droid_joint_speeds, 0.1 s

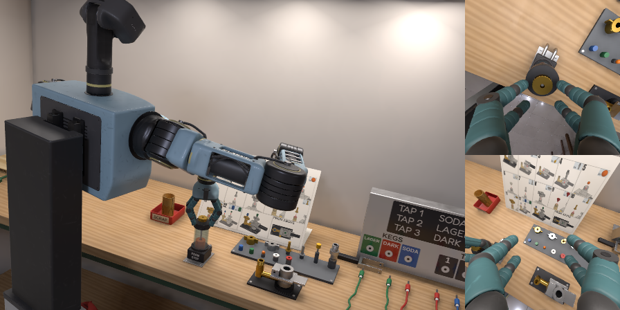R joints 57 79 -66 112 -90 45 -103, 522 -274 1135, 48 42 -77, 65 -76 0, 72, tips 19 -44 131, 19 44 131, -19 44 131, -19 -44 131. L joints 77 -4 -101 77 80 -78 -146, 395 -104 1014, 0 0 -100, 64 -77 0, 41, tips 18 28 131, 19 -29 131, -19 -28 131, -19 28 131. Torso joints 883. Base. Camera -719 -968 1730, 78 54 -33, 60 -79 11

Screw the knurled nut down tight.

[0.01, 0.00, 0.01, 0.01, 0.01, 0.02, 0.01, 0.36, 0.000, 0.000, 0.000, 0.000, 0.000, 0.000, 0.000, 0.000, 0.000, 0.000, 0.000, 0.000, -0.04, -0.07, 0.09, -0.21, -0.01, -0.06, 1.92, 0.63, 0.000, 0.000, 0.000, 0.000, 0.000, 0.000, 0.000, 0.000, 0.000, 0.000, 0.000, 0.000, -0.009, 0.000, 0.000, 0.00]
